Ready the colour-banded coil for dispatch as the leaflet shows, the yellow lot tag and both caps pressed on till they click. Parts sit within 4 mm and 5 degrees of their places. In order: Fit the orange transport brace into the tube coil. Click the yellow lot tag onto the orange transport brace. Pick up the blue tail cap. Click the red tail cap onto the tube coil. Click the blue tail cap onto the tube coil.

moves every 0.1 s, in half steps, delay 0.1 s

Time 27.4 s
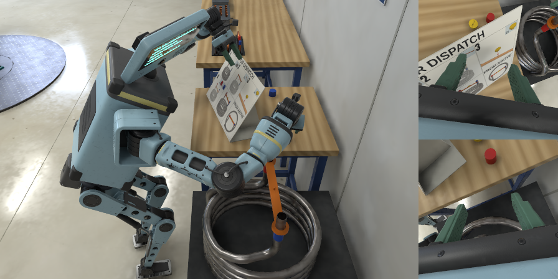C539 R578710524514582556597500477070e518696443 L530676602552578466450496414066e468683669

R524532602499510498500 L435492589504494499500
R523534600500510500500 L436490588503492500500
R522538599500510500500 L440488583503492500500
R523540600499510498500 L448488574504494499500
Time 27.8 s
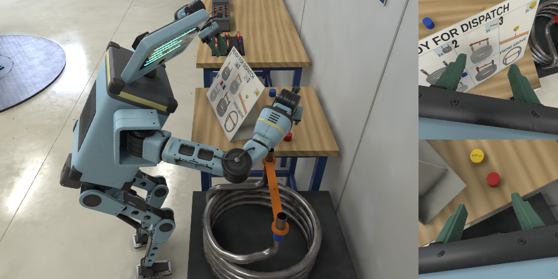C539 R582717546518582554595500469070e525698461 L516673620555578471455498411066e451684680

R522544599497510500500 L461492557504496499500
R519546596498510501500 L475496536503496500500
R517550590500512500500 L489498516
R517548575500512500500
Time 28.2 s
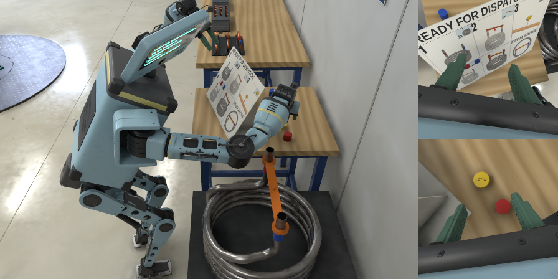C539 R586727567521583551593500462070e527699480 L509672629556579474457500410066e442684683

R513542553498512501500
R507530530497510500500
R503516510
R501504502
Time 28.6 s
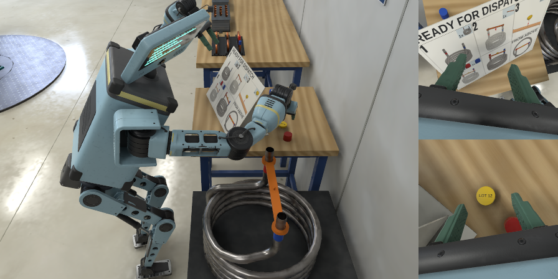C539 R587734575524584549590500456070e527701488 L510672629556579474457500410066e442684683

hold
hold
R501520512
R501540522
R502554529
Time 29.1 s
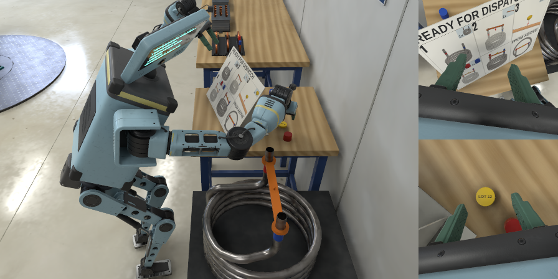C539 R588737577524584549590499456070e526702491 L510672629556579474457500410066e442684683

R503554528
R503550520
R503542510
R502536506
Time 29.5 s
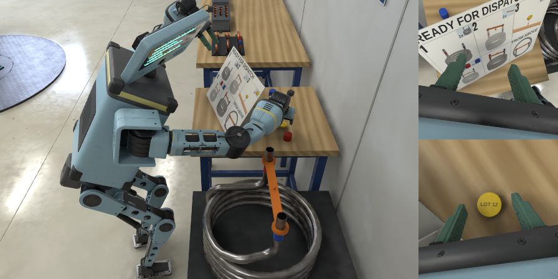C539 R588749582524584549590500456070e524706496 L510672629556579474457500410066e442684683

R501530504
R500520503
hold
hold
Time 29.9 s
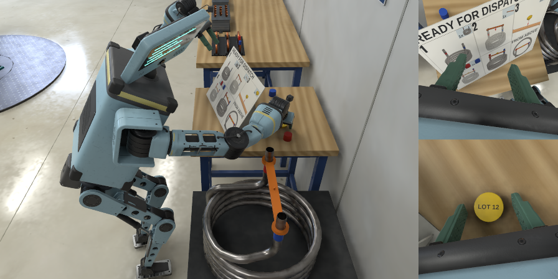C539 R588753583524584549590499456070e524708498 L510672629556579474457500410066e442684683

hold
R502498499500500500460
R500498500500500500460
R500500500500500500460
R500500500500500500460
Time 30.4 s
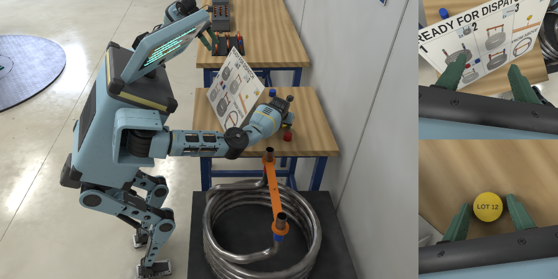C539 R588753583524584549590499456042e524708497 L510672629556579474457500410066e442684683

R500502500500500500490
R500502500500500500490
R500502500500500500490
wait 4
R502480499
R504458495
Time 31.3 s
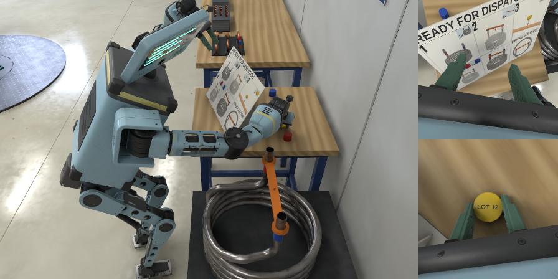C539 R588753583524584549590499456040e524708497 L510672629556579474457500410066e442684683

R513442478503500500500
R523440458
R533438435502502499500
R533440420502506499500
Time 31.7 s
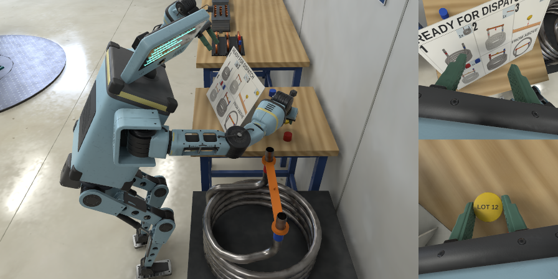C539 R593739574525583550590500456041e526702491 L510672629556579474457500410066e442684683

R529442413502510499500
R521442412503512500500 L500500500
R508440411502516499500
R498440411500518500500
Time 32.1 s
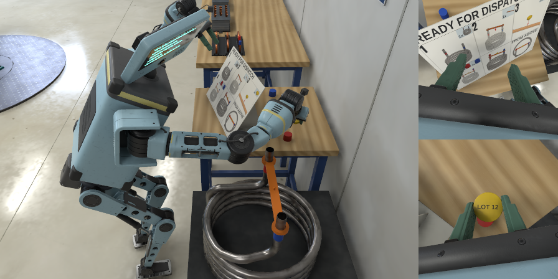C539 R598728557529582549586500449040e527698475 L510672629556579474457500410066e442684683

R485442411500520500500
R472442413501522502500
R459446416500524500500
R451450419500526500500
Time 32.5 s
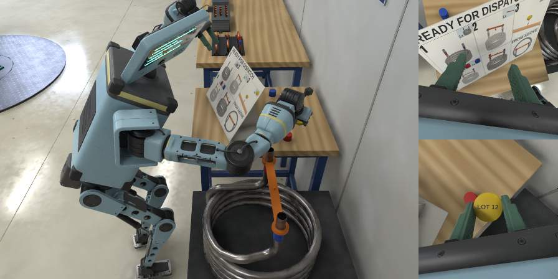C539 R594715538537582544577500436040e524694456 L510672629556579474457500410066e442684683

R443458421500528503500
R435464424500528503500
R429470423498530501500
R427476423498532501500
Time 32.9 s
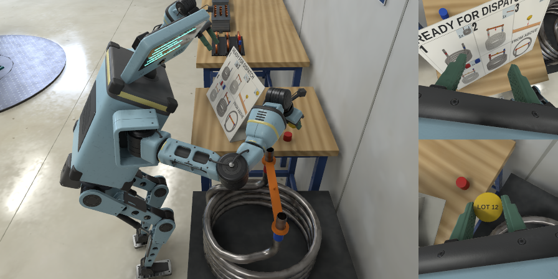C539 R581706521545582535562500421040e517692439 L510672629556579474457500410066e442684683

R427482423500532503500
R427488423500534503500
R429494423500536503500
R432500423500536503500
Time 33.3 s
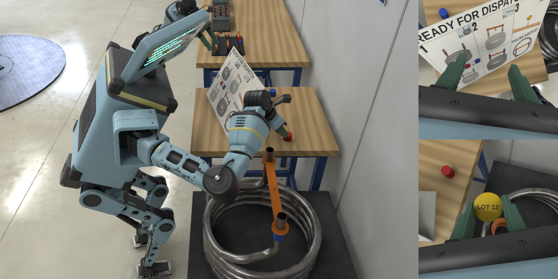C539 R566702503553582523540500408040e506690425 L510672629556579474457500410066e442684683

R437508427500536503500
R443512428500536503500e447490453
R452516433500536503500e452492459
R459520436500538503500e456492468
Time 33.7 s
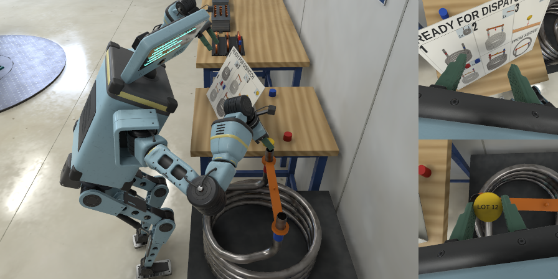C539 R553704487556583508514500401040e495688415 L510672629556579474457500410066e442684683

R469522438500538503500e461498472
R477522442500536500500
R483528450498536501500
R491526454498536501500
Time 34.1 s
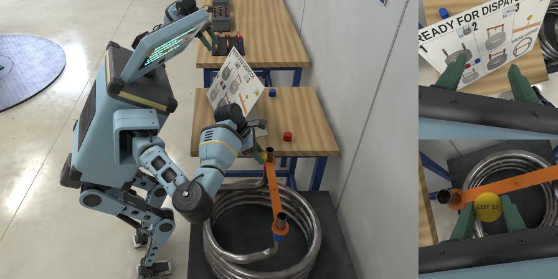C539 R547709474555583493486500401040e488688410 L510672629556579474457500410066e442684683

R500526463500534503500
R504524469501532502500
R504520479500526500500
R503514488500518500500
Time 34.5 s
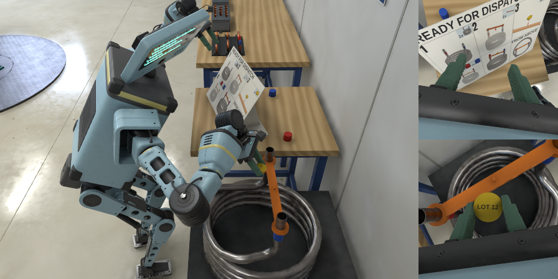C539 R547714466551584480462500407040e487689410 L510672629556579474457500410066e442684683

R502506493
R500502497500502500500
hold
hold
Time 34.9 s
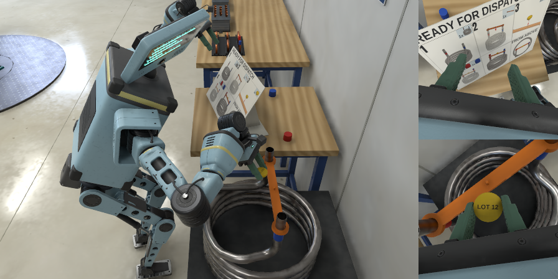C539 R547715465550584477457500410040e488690410 L510672629556579474457500410066e442684683

R518508491
R538516481
R549520475
R548520477
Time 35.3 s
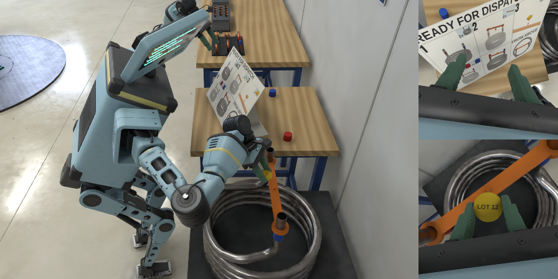C539 R554718462549584477457500410040e488691410 L510672629556579474457500410066e442684683

R534524482
R520524490
R506520495
R502518499
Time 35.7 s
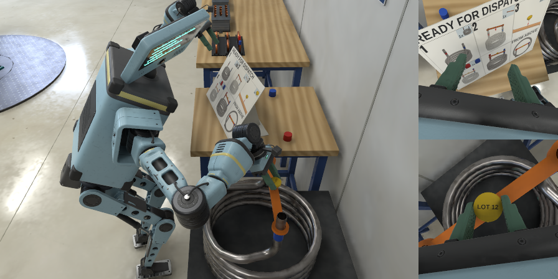C539 R559723459549584477457500410040e488692410 L510672629556579474457500410066e442684683

R500516500
R500512500
R500508500
hold
